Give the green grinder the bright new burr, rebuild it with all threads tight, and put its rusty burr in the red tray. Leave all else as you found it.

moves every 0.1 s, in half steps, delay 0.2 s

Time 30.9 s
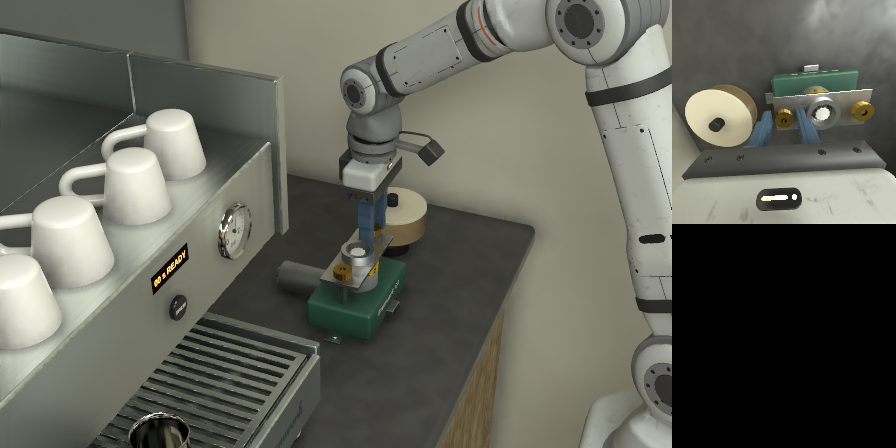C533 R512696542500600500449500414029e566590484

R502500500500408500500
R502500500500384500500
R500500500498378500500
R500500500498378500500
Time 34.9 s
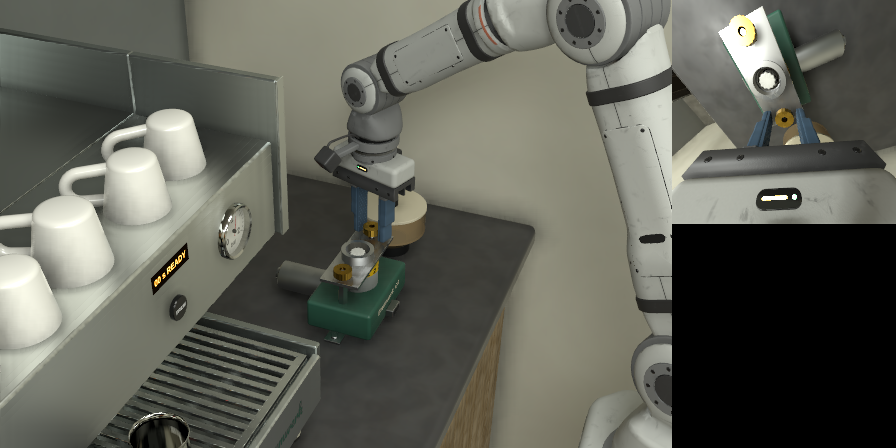C533 R512695542500600500434500575034e566590484

R500500500500618500500
R500500500500618500500
R500500500500616500500
R500500500500616500500
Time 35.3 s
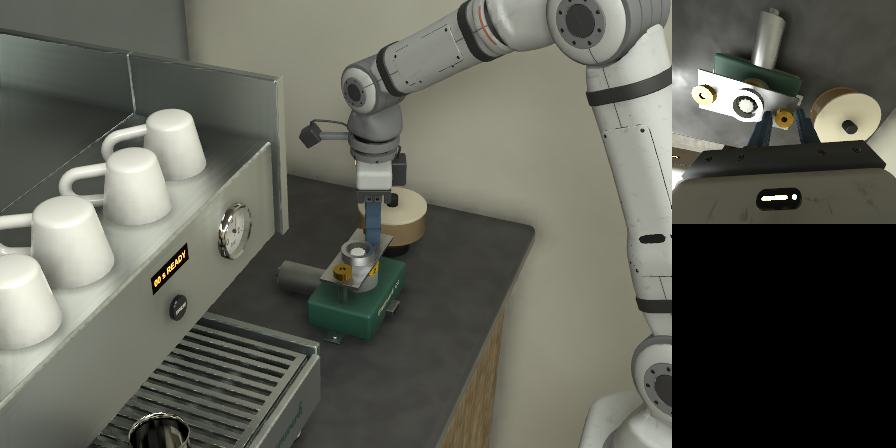C533 R512695542500600500514500599034e566590484

R500500500500610500500
R502498500500576500500
R502498500500536500481
R500500500500512500500
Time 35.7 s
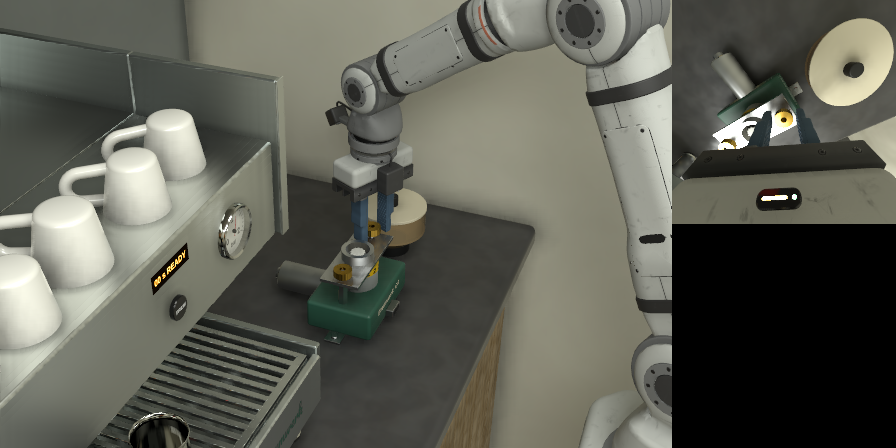C533 R512695542500600500584500555034e566590484

hold
hold
hold
hold
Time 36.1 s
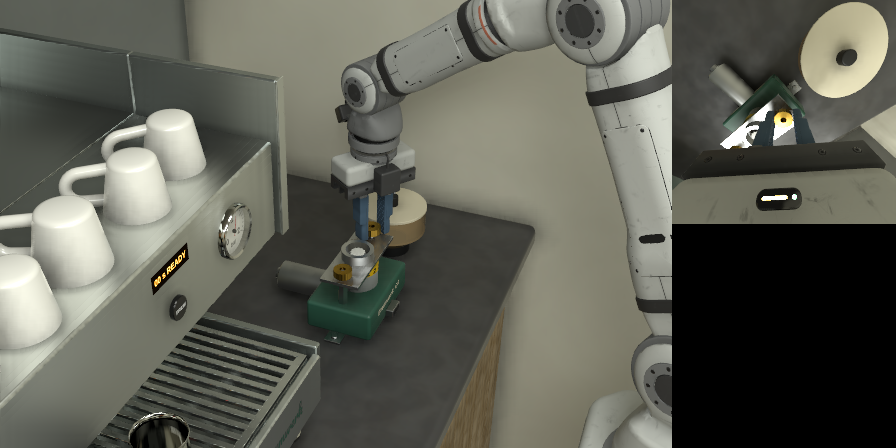C533 R511695542500600500587500550024e566590484

R502498500500490500500
R502498500500450500500
R502498500500406500500
R502498500500382500500
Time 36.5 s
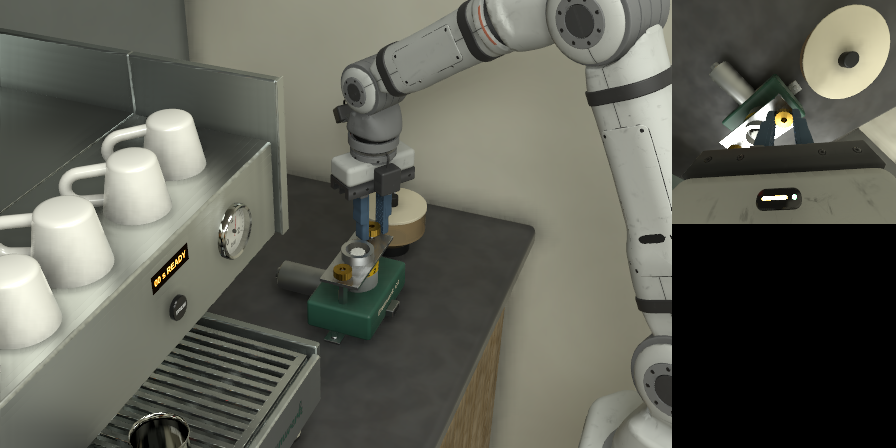C533 R511695542500600500578500563023e566590484

R502498500500378500500
R502498500500378500500
R502498500500380500500
R502498500500380500500
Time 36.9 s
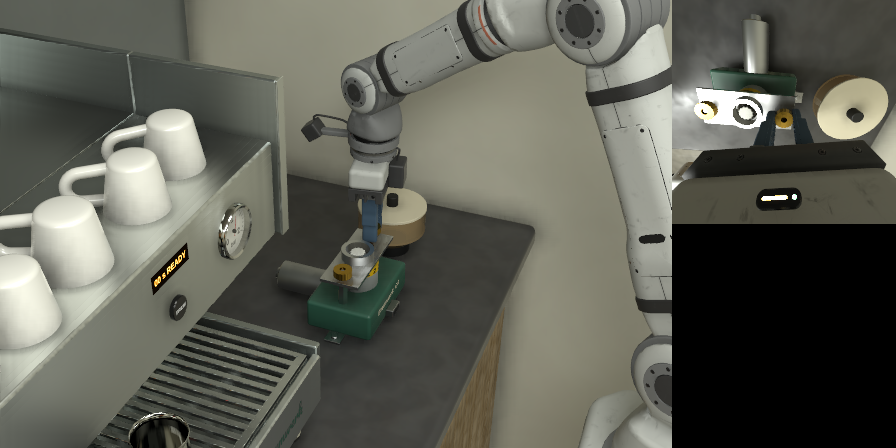C533 R511695542500600500513500599023e566590484

R502500498500378500500
R502500498500378500500
R502498498500378500500
R502498500500380500500
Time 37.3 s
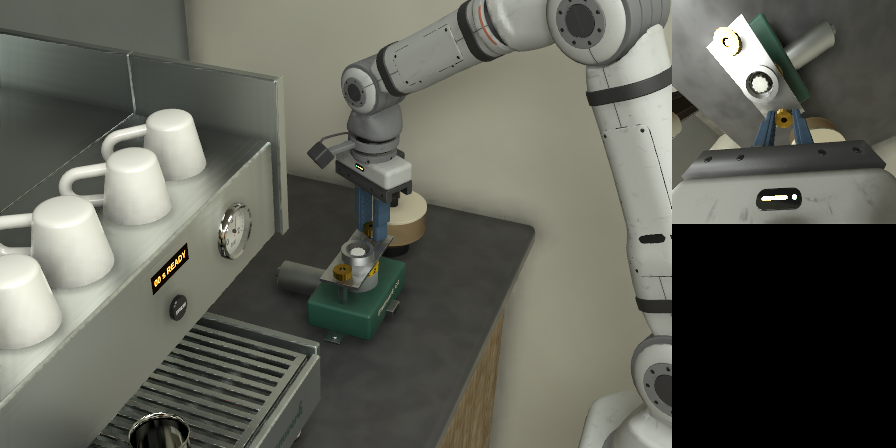C533 R511695542500600500430500572023e566590484

R502496498500380498500
R502494498500378498500
R502494498498386500500
R502496498498428500500
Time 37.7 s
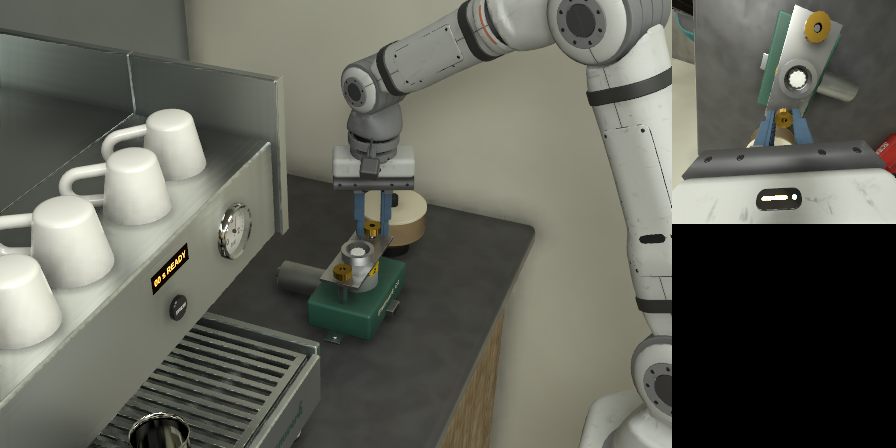C533 R511695542500600501402500479023e567589483

hold
hold
R502498498500500500500
hold
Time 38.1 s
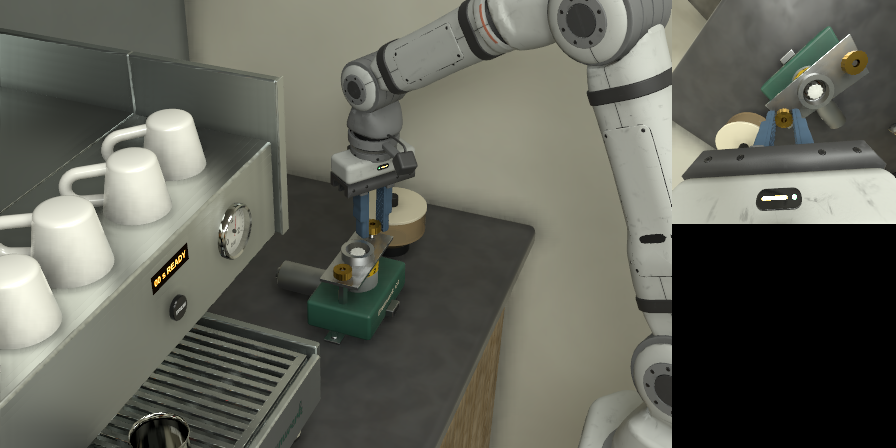C533 R511694542500600500414500449023e567589483

hold
R498482502500544500500
R491466507500586500500
R475474518500604500500
R459494532500604500500
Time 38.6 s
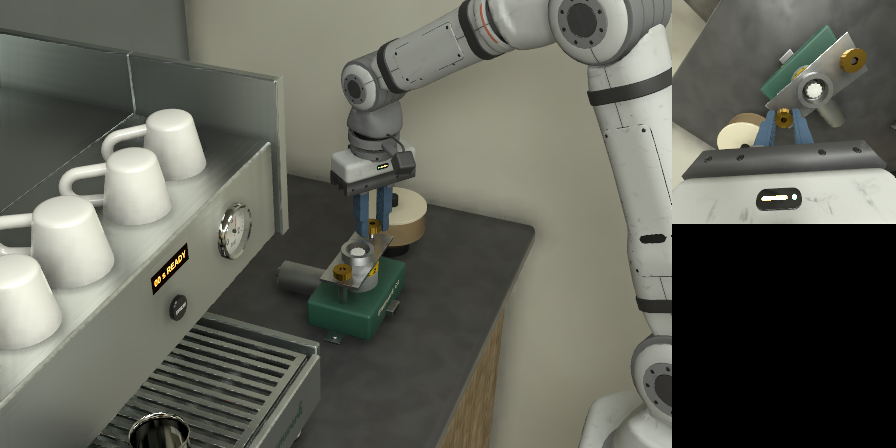C533 R511692543500600500405500468023e567589483

R452514537500602500500
R452524537500602500500
R456534534500604500500
R459544532500604500500
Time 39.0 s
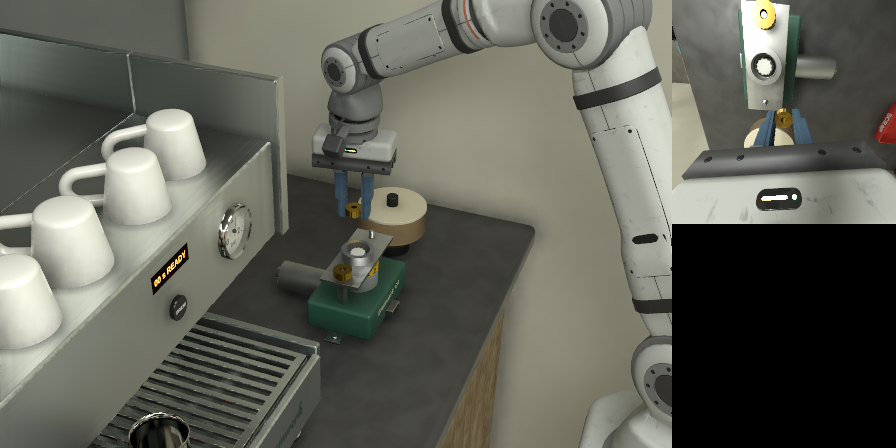C533 R504691548500600500406500534023e562593487

R468552525502604500500
R475556518502602500500
R482560513502602500500
R488564510500600500500
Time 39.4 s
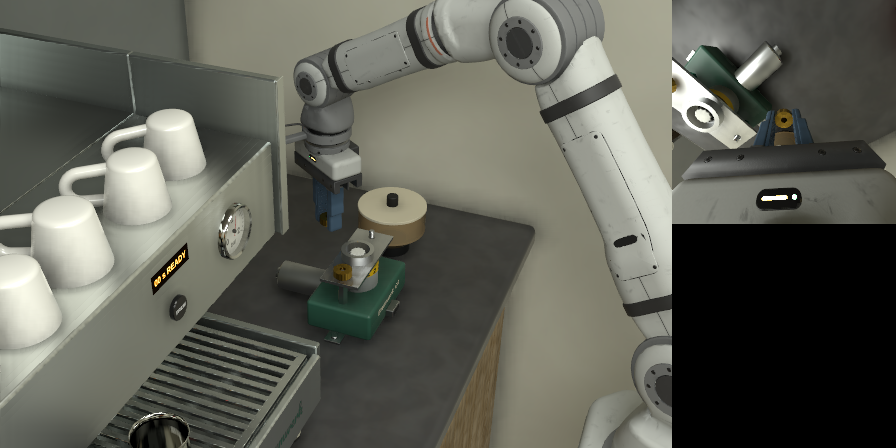C533 R495702555500600500465500594023e552602497

R495558505500586500500
R498546502500568500500
R500530500502538500500
R500518500502512502511
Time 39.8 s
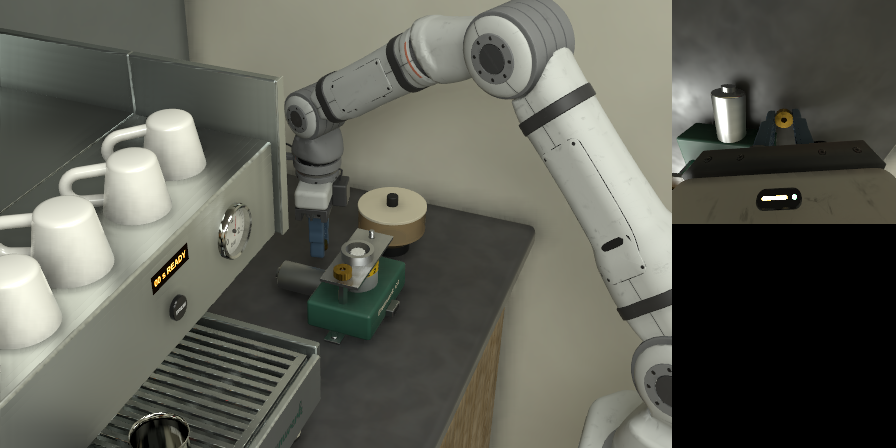C533 R492714557501600500531500595023e547608501

R500506500500502502500
hold
hold
hold
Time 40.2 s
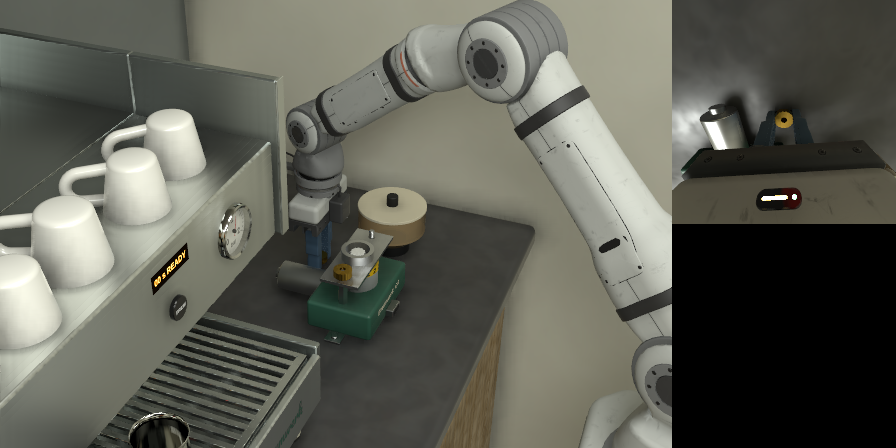C533 R492718557500600500542500591031e547609502

hold
R500478500500542500500
R500454498500586500500
R504430484500604500500
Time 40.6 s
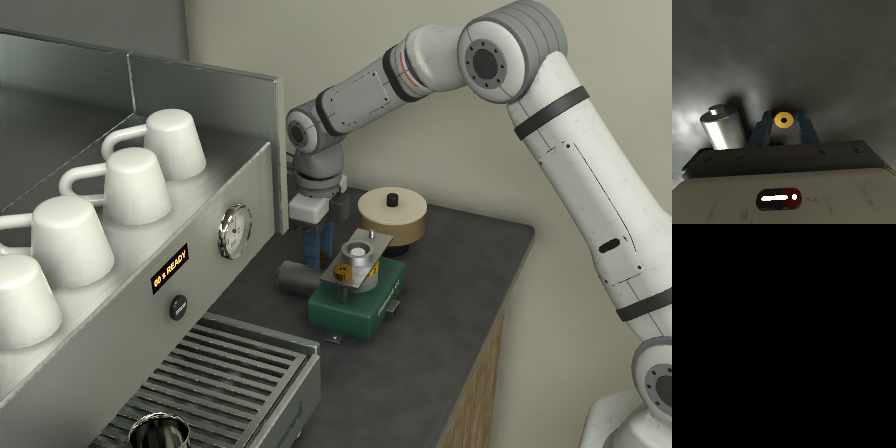C533 R492717557500600500545500589034e547609502

R509420469500604500500
R511418455500604500500
R510422447500606500500
R511428439500606500500
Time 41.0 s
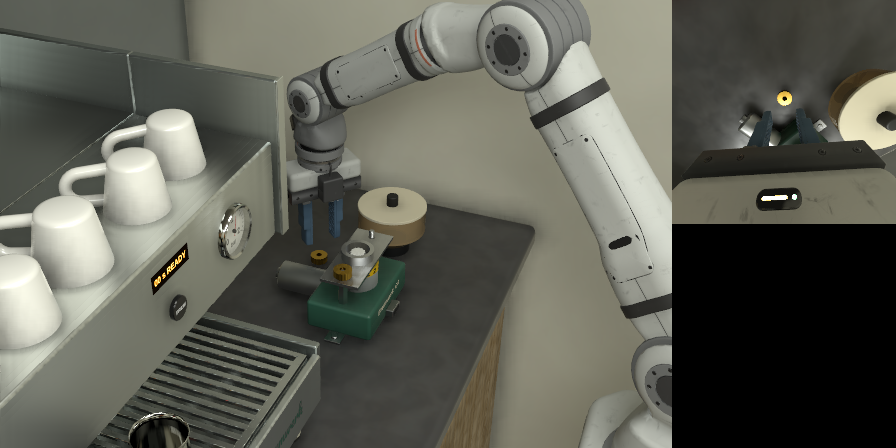C533 R494700552499600500597500525034e553600493

R514432435500606500500
R517434432498604500500
R517440430498604500500
R516452424500606500500
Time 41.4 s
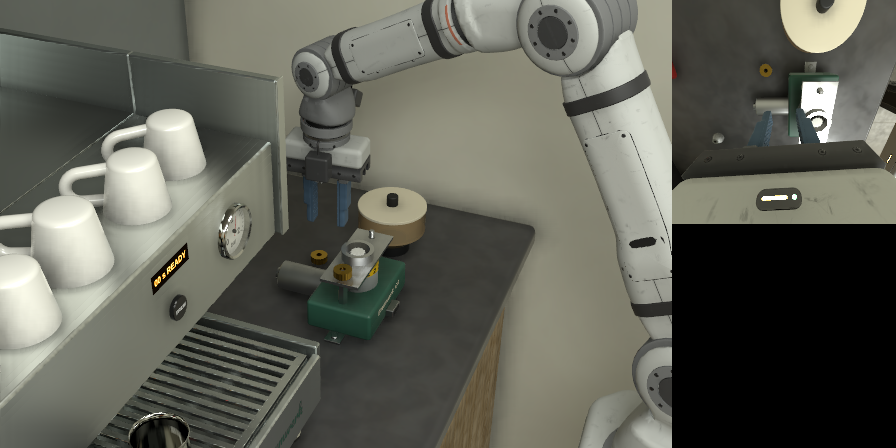C533 R496687540500600501591501458034e559593485

R516468422500606500500
R515502431500606500500
R512538447498604500500
R507566469498600500500
